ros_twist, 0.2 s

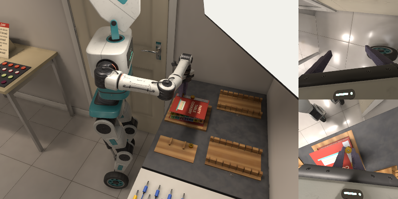R 465 4 918, 0 -1 -100, 71 70 -1, 24. L -180 325 394, -34 0 -94, 94 3 -34, 128. Base. Camera 359 -1116 1860, -7 74 -67, 100 8 -2

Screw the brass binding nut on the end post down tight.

right_twist: {linear: {x: -0.001, y: -0.002, z: 0.000}, angular: {x: 0.01, y: -0.01, z: -2.24}}
right_gripper: {position: 0.000}
left_twist: {linear: {x: 0.000, y: 0.000, z: 0.000}, angular: {x: 0.00, y: 0.00, z: 0.00}}
left_gripper: {position: 0.128}
cmd_vel: {linear: {x: 0.000, y: 0.000}, angular: {z: 0.00}}
